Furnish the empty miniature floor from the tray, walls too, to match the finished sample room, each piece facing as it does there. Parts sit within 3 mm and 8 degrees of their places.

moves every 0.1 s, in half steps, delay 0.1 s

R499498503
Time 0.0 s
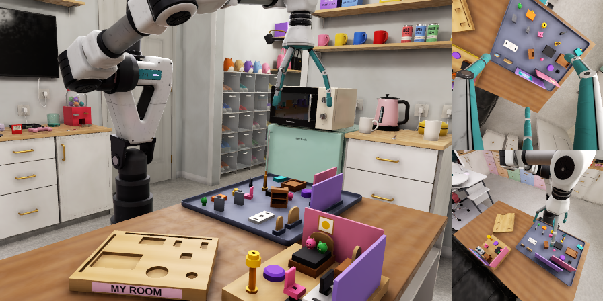C511 R549511496500600500565500576175t500404700i583548700m417548700e468453454

B498504500
B492514500
B485527500
B478539500
B473548500
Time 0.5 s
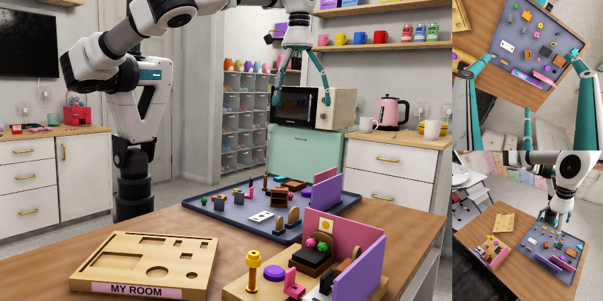C511 R550510505500600501565499576175t500404700i583548700m417548700e471453466

B470552499
B471550499
B473545500
B478536500
B485525500
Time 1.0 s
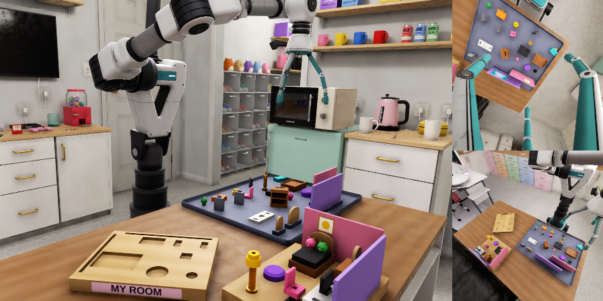C511 R557511537500600500565501576175t500404700i583548700m417548700e476453494

B493512500
hold
hold
hold
hold
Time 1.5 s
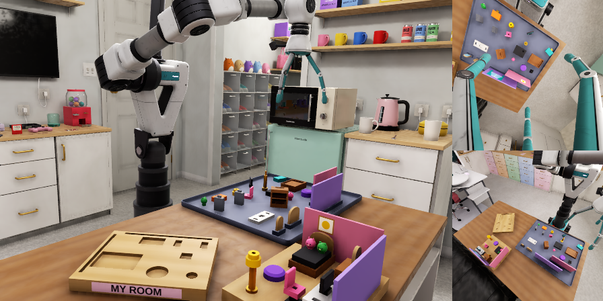C511 R556510537500600501565499576175t500404700i583548700m417548700e475453496

hold
hold
hold
hold
hold
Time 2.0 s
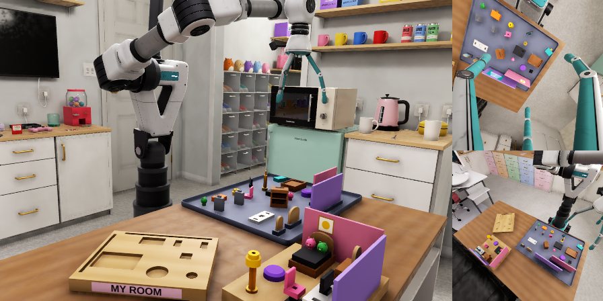C511 R557511539500600500565500576175t500404700i583548700m417548700e476453497

R498498496
R495498487499502498500
R487498462
R480498436500504496500
R470498410499504494500
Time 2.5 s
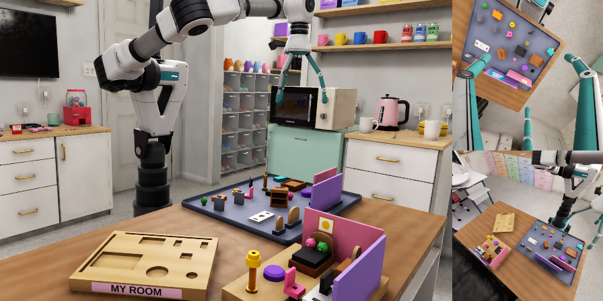C511 R555511534501600500566499575175t500404700i583548700m417548700e473454493

R465498392499504494500e440506425
R462498382497504495500
R463498379497504495500
R463498379497504495500
R462498377499504494500e433518434
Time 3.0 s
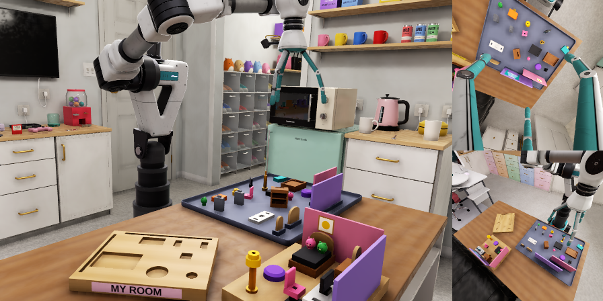C511 R549510511505600499568497573175t500404700i583548700m417548700e461455479

R462498377497504495500e434518440
R462498377497504495500e431512446
R462500377497504495500
R463500379497506495500
R462498377
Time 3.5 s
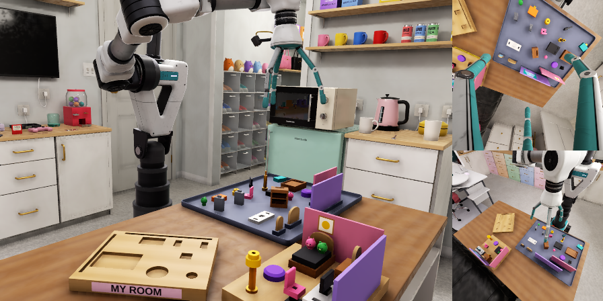C511 R541511486509600498570495572175t500404700i583548700m417548700e447458468

R462498377497506495500
R462500377497504495500e443520465
R462504377497504495500e445518468
R462518377497504495500
R462534377497504495500
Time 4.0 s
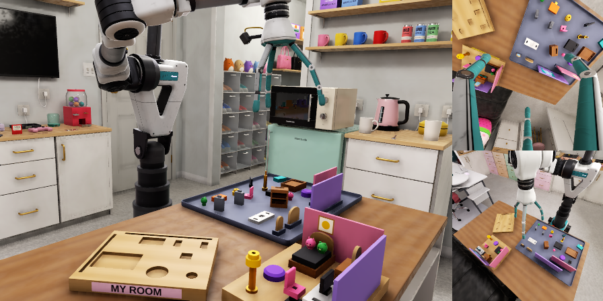C511 R534511462513599497572493569175t500404700i583548700m417548700e436462461

R462554377497506495500
R462566377497506495500
R462572377497506495500e449548473
R462576377497504495500e454544477
R462576377496504493500
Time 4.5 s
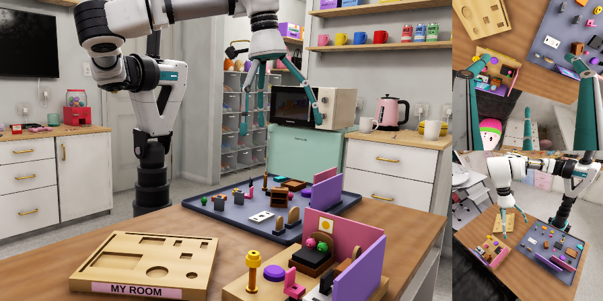C511 R527524437516599495574491567175t500404700i583548700m417548700e426471455

R462576377496504493500
R462574377496504493500
R462574377497504495500
R464570381497504495500
R465562387497506495500e497534495
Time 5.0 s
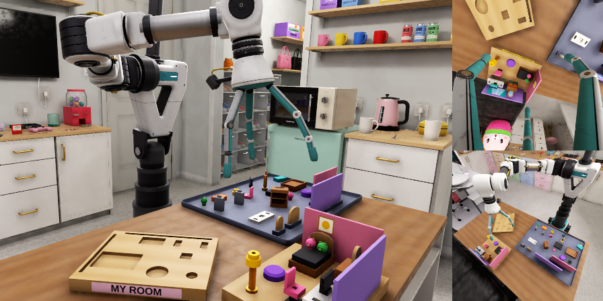C511 R520539412520598494575489565175t500404700i583548700m417548700e420480452

R469548403495506496500
R473536424495504496500
R483522450
R490512473
hold
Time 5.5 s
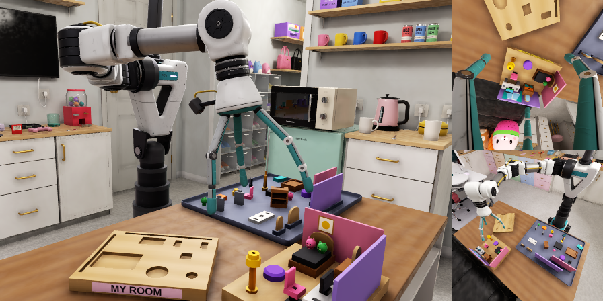C511 R515547397522597492576488564175t500404700i583548700m417548700e420484452

R499498498
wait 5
R498496505
R499494507
R499494507
R499494507
hold
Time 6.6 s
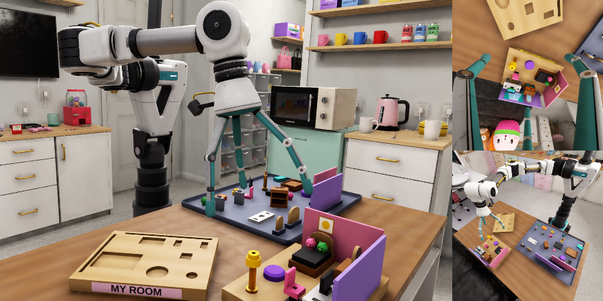C511 R515547397522597491576488564175t500404700i583548700m417548700e420484452

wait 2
R500490504t500505500i495497500m505497500
R500486509t500511500i491495500m509495500
R506478524501498502500t500512500i490494500m510494500
R511476546t500511500i491495500m509495500
R522478575503494505500t500511500i490495500m510495500
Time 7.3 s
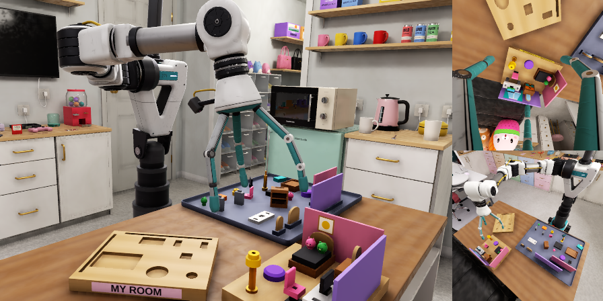C511 R515545399522597492576488564155t500416700i573542700m427542700e420483452

R528486600501494506500t500511500i491495500m509495500e510488502
R535490622502492508500t500511500i491495500m509495500e509490504
R538494631502492508500t500511500i491494500m509494500e516486505
R538496636504492507500t500511500i491494500m509494500
R537498639505492509500t500511500i490494500m510494500
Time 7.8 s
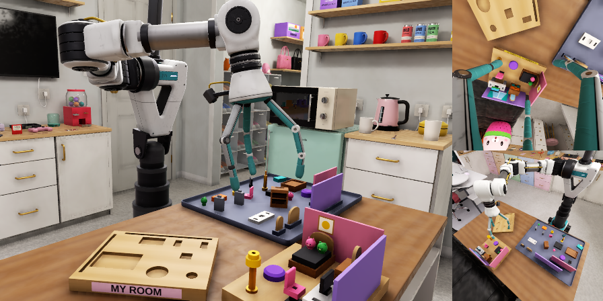C511 R522543419518598493574491567121t500434700i558534700m442534700e421480452

R538498639505492509500t500511500i490495500m510495500
R539496638502492508500t500511500i490495500m510495500
R539496638502490508500t500512500i490494500m510494500e546488514
R539496638502490508500t500512500i490494500m510494500
R539496638502492508500t500512500i490494500m510494500
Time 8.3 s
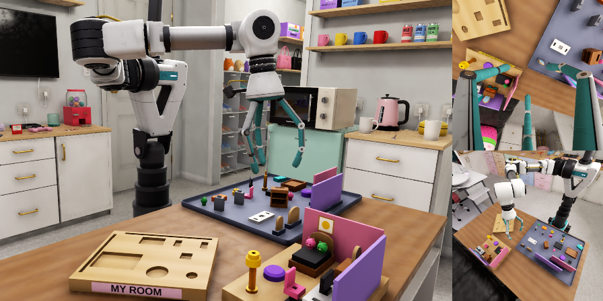C511 R529543445513599496570494571085t500453700i543525700m457525700e429478454

R539498638502492508500t500512500i490494500m510494500
R539498638503492510500t500505500i489494500m511494500e566492526
R539498638505492509500t500506500i495497500m505497500e571490530
R539502638504492507500i496497500m504497500e572488534
R539508638502492508500t500509498i492495498m508495498
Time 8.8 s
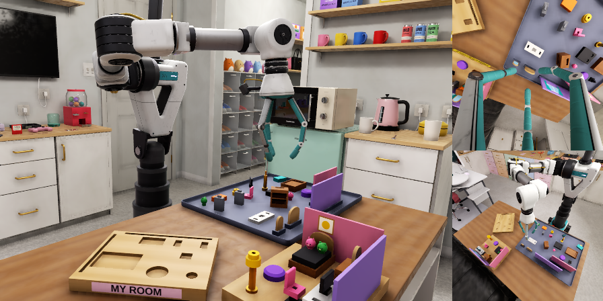C511 R537543472507600498566496575055t500466700i529517700m471517700e442475460

R537528634502492508500t500501500i498499500m502499500
R536546628502492508500t500499500
R531566610502492508500
R526576591501492506500
R517580561e541538521
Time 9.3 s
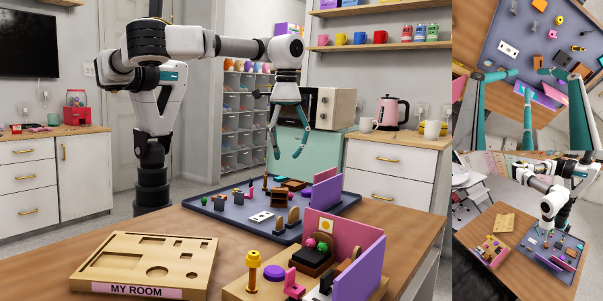C511 R545552498501600500562500578050t500468699i527516700m473516700e457479467

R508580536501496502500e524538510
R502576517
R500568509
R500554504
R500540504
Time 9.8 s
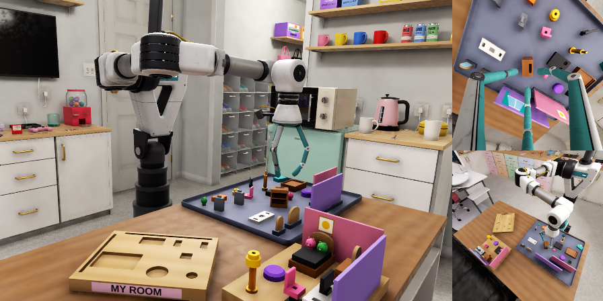C511 R546566502500600500561500580050t500468699i527516700m473516700e460486468

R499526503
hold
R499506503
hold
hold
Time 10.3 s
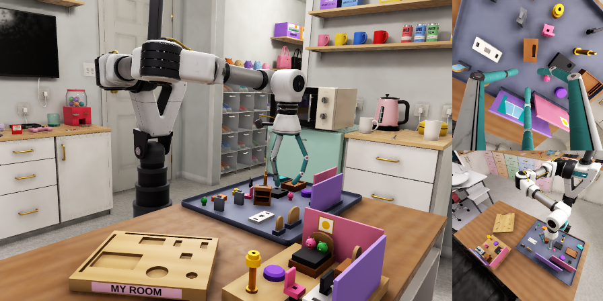C511 R546571502500600500561500580050t500468699i527516700m473516700e460488468

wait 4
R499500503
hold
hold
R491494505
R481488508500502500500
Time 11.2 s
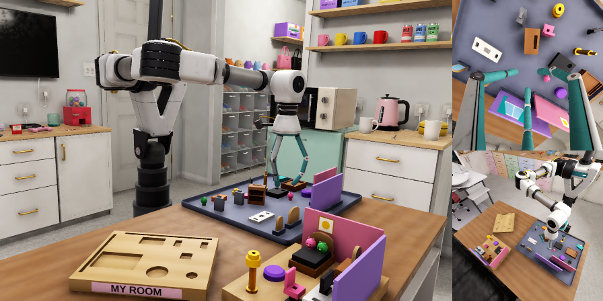C511 R546571502500600500561500580050t500468699i527516700m473516700e460488468

R457484514500504500500
R433484520500506500500e455486472
R419490523500506500500
R416498522501506502500
R435506519501506502500
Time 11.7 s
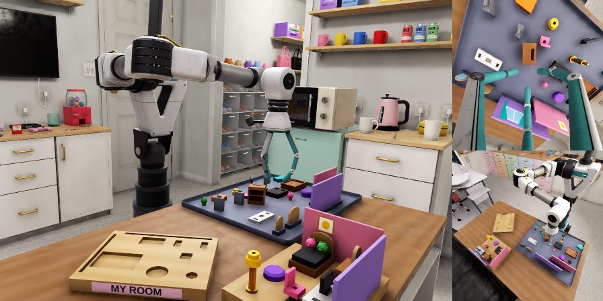C511 R536569505501600500563499578050t500468699i527516700m473516700e452486463

R457510514
R477510508
R489506506
hold
R499500503
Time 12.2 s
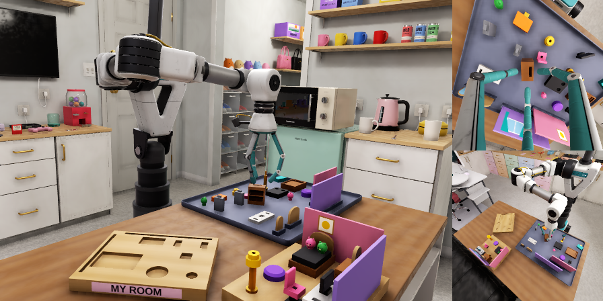C511 R528571506500600500565500576050t500468699i527516700m473516700e449487461

hold
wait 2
R499504503
R499510503
R499522503
R499532503498500501500
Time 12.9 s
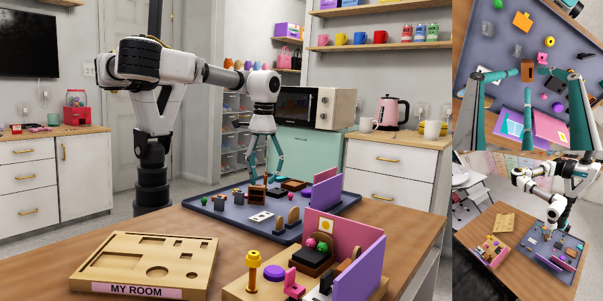C511 R528572506500600501565500576050t500468699i527516700m473516700e449488461

R499530503
R499524503
hold
hold
hold
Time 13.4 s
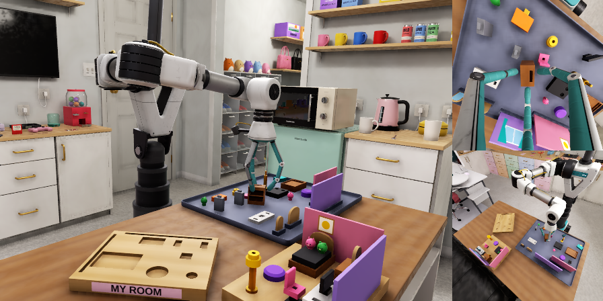C511 R528577506500600500565500576050t500468699i527516700m473516700e450490462

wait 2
Rt500505500i495497500m505497500
Rt500510500
Rt500505500i495497500m505497500
Rt500505500i495497500m505497500
Rt500502499i495497498m505497498
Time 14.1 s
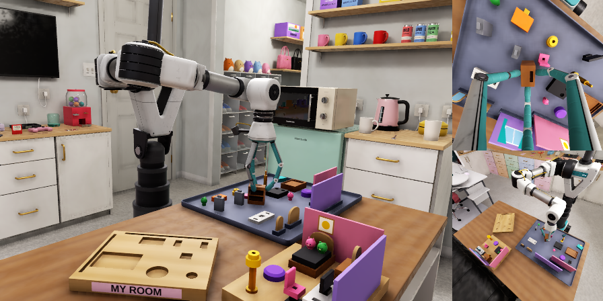C511 R528577506500600500565500576038t500475700i522513700m478513700e450490462

Rt500506498i492496497m508496497
R499494503i493496497
R499488503t500507499i493494498m506497499
R499470503
R498448501i493493498m505497499e492470498
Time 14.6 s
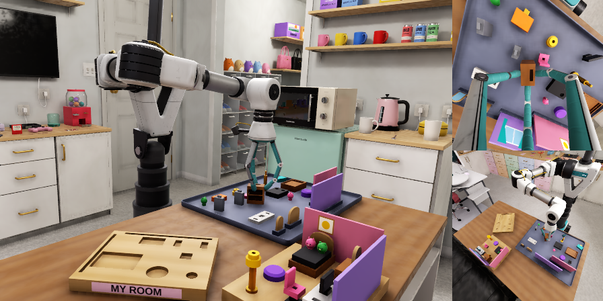C511 R528576506500600500565500576033t500477699i520513699m481511699e450490461

R491428491t500507498i492493498e480458492
R481414476
R461420453500498500500i492492498m505496499
R443436426500496500500i491492497
R426458403m506496498
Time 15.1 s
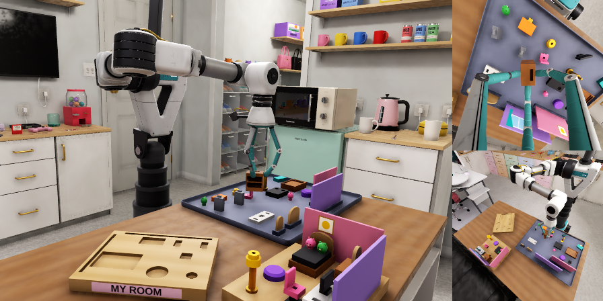C511 R525563502500600500564500577032t500477699i520512700m482511699e442482458

R415476391500496500500i491491497e384494460
R412488386t500508498
R408494383498496501500
R408498383498496501500
R410498382499496503500
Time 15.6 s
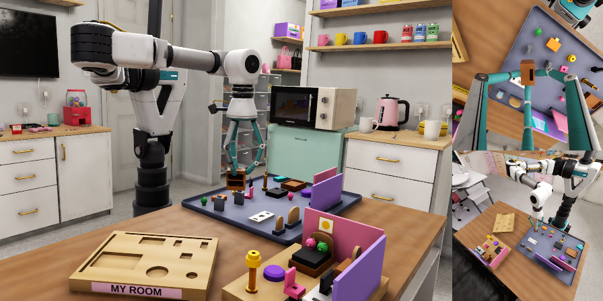C511 R508559480500600500562500578032t500477699i521512699m482510699e418482451

R410498382501496502500i490491496m506496498e382510488
R410496382498496501500e388508494
R408498382498496501500e393510498
R408498383498496501500e397514503
R408498383498496501500e408516506
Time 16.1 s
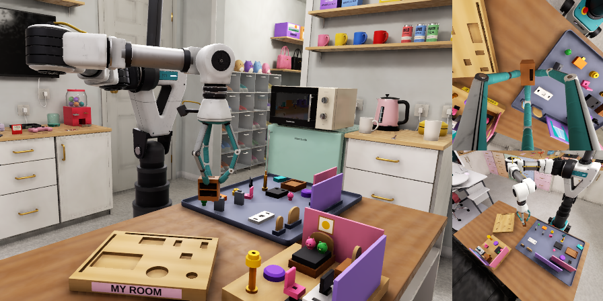C511 R490559457500600500560500580032t500477699i520512699m482510699e397484450

R410496382498496501500e410514509
R411496384498496501500e424510511
R414496389498496501500i491490497m505497499
R424498404498496501500
R440498425
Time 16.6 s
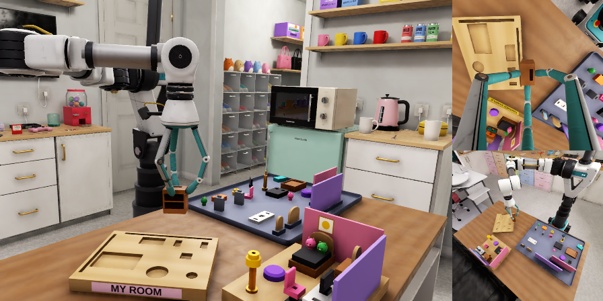C511 R473559434500600500558500582032t500477699i521511699m482510699e381486452

R460502451
R479510473500498500500
R490524490
R496538497
R498546501498500501500
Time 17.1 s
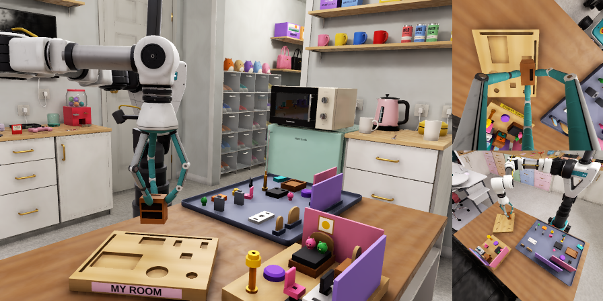C511 R466562425500600500556500583032t500477699i521511699m482511699e378488453

R499544503
R499536503m504496499
R499522503
R499512503
hold
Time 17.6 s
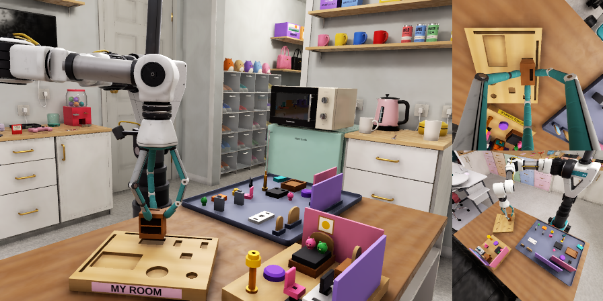C511 R466570425500600500556500583032t500477699i521511699m482510699e378490453

hold
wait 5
R499498503500502500500
hold
R496500502500504500500
R496500502500504500500
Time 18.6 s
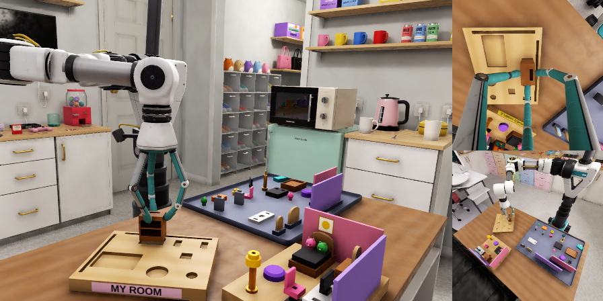C511 R466570425500600500557500582032t500477699i521511699m482510699e378491453

R496502502
R499504503
R499508503
R499510503
R499510503
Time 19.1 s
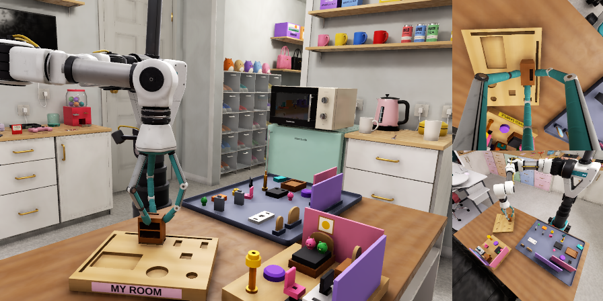C511 R466572425500600500558500581032t500477699i521511699m482510699e378491453

R499510503
hold
hold
hold
Rt500506498i493493497m503498499
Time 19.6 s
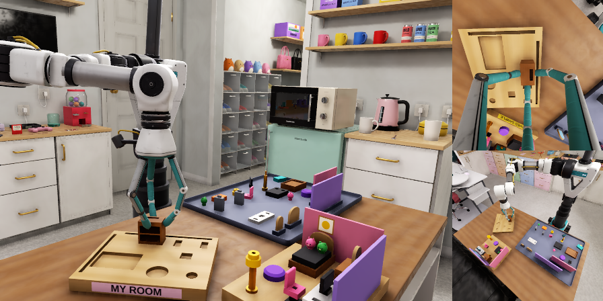C511 R466573425500600500558500581032t500477699i521511699m482510699e378492453

Rt500502499i498498499m501499499
Rt500499500i501500500m499500500
Rt500499500i501501500m499501500
Rt500498500i502501500m498501500
Rt500498500i502501500m498501500
Rt500494500i505502500m494504500
Rt500489500i509505500m490506500
Rt500490500i509505500m489507500
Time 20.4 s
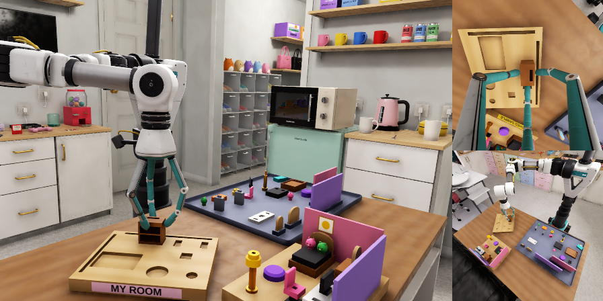C511 R465574425500600500558500581044t500471699i525514699m477513699e378492453

Ri506504500
Rt500498500
hold
R502496504
R500490504
R500480504500502500500
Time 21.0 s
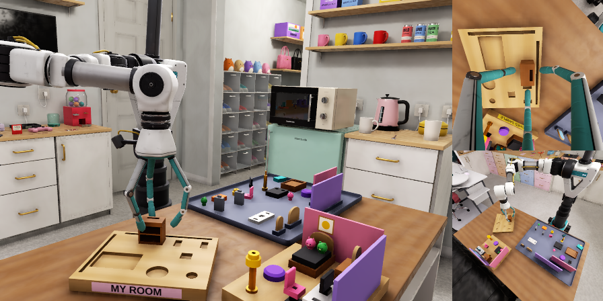C511 R466573425500600500558500581062t500463699i533519699m467519699e378492453

R504468512500506500500
R511460521502512499500e500484500
R527464547502524499500
R544474574502534499500
R558484601501540497500
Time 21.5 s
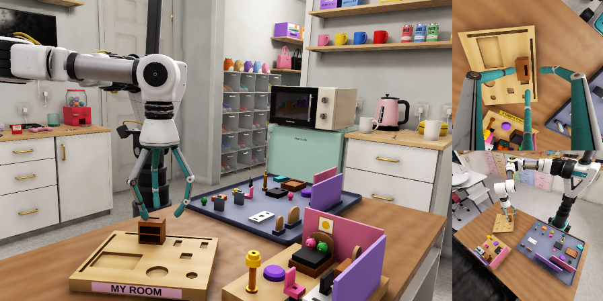C511 R469568430500600500567499575062t500463699i533519699m467519699e379489453

R569492617503544496500
R574496626503546496500e552494491
R577498631503546496500e561490490
R578498633503546496500
R576498634503546496500
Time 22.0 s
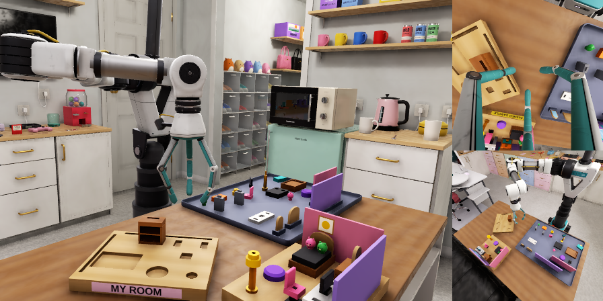C511 R484567454503600501586497551063t500463699i533519699m467519699e390488451

R578498633504548495500
R577498631504548495500e587496497
R577496631503548496500e593492500
R578496633503546496500e602492505
R576496634502546495500e608496511
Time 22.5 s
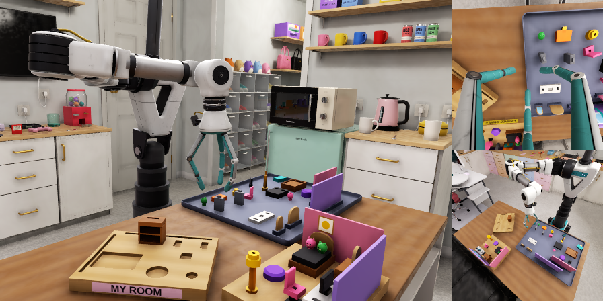C511 R499567479505600501597495522063t500463699i533519699m467519699e409486450

R576498634502546495500e613496517
R575498632502546495500
R578498633500548496500
R578498633500548496500
R578498633500548496500
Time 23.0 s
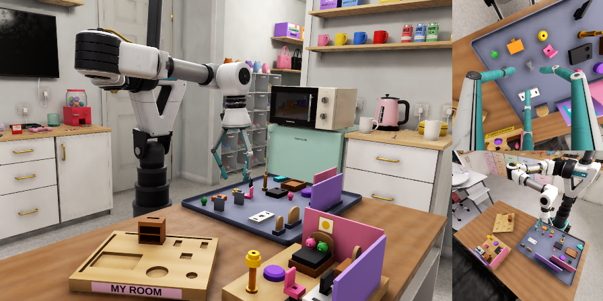C511 R515567504508600499599492491063t500463699i533519699m467519699e434485455

R578498633500546496500e628500557
R576498634500546496500e625498565
R576498634500546496500e624496575
R576498634500546496500e622502585
R576498634500546496500e617502592
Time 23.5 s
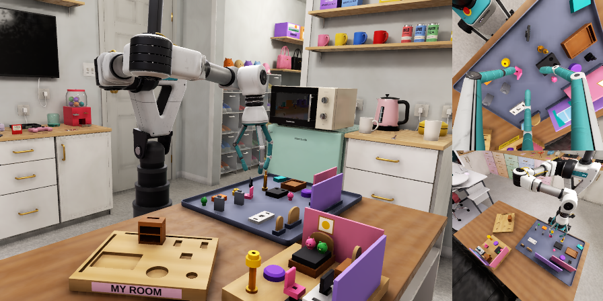C511 R531567529509599495591490460063t500463699i533519699m467519699e460485468

R578498633500548496500e613504601
R578498633499548494500e606500609
R578498633497546495500
R574498631497546495500
R571498625498546496500
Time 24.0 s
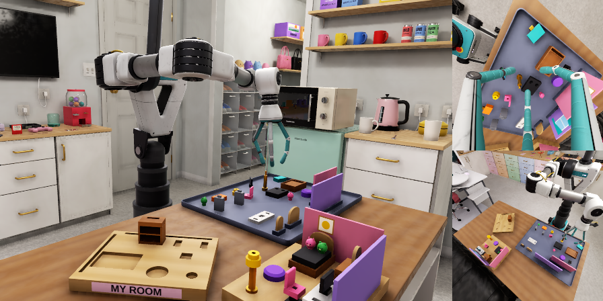C511 R548567556509599490572487432063t500463699i533519699m467519699e482485490

R562500608498542496500
R548502586498536496500
R530518556498526496500
R518534534499516498500
R508550514499508498500
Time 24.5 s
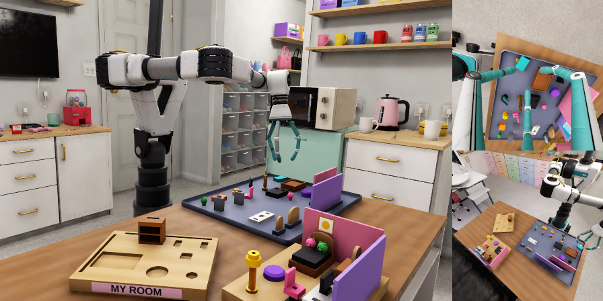C511 R555569569508599487557485419063t500463699i533519699m467519699e492488508

R503558505e504528507
R499556503
R497546504
R499532503
R500518500
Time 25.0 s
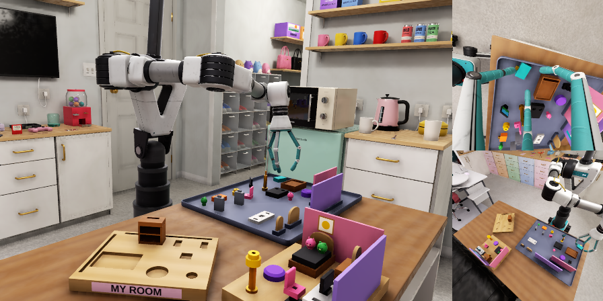C511 R556579570508599487555485418063t500463699i533519699m467519699e492492509

hold
hold
R498500501
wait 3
Rt500503501i502501500m498501500
Rt500502501
Rt500502501
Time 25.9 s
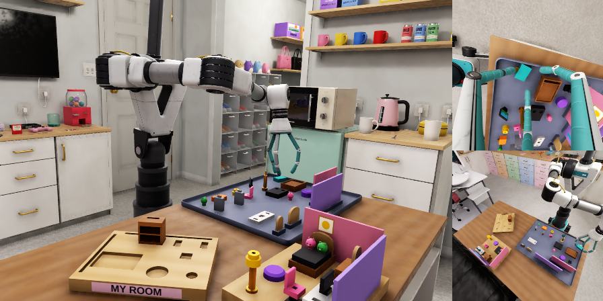C511 R556581570508599487555485418063t500465700i534520699m466520699e492493509

Rt500502501
hold
Rt500503501
Rt500504500
Rt500504500
Rt500505500
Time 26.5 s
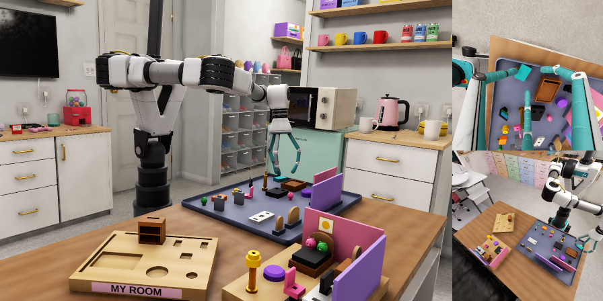C511 R556581570508599487555485418060t500470701i534520699m466520699e492493509

Rt500504500
Rt500504500
Rt500505500
hold
Rt500505499
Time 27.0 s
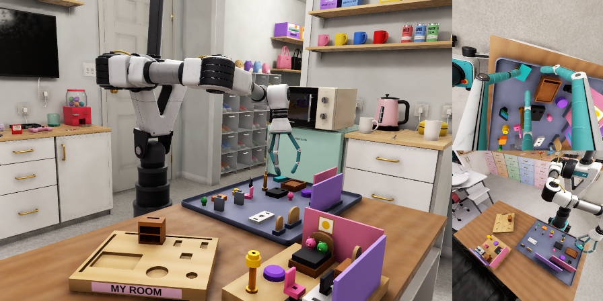C511 R556581570508599487555485418055t500477701i534520699m466520699e492493509

Rt500505499
R498500501t500505499
R498502501t500504500
R497508499t500504500
R497514499502502499500t500504500
